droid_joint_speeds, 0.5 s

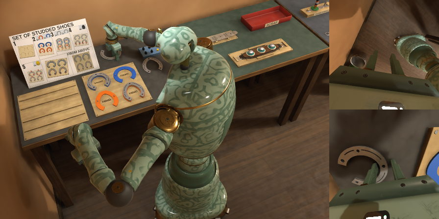R joints 85 18 -67 14 -140 98 87, 651 -364 7, 0 1 -100, -84 54 0, 38. L joints 118 90 -109 128 127 -111 52, 343 400 125, 0 0 -100, -38 -92 1, 35. Torso joints 313. Base. Camera -225 915 1303, 25 -59 -77, -92 -38 -1

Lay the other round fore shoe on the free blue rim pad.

[0.01, -0.03, 0.00, -0.07, 0.00, -0.02, -0.03, 1.00, 0.00, 0.00, 0.00, 0.00, 0.00, 0.00, 0.00, 0.68, 0.000, 0.000, 0.000, 0.000]
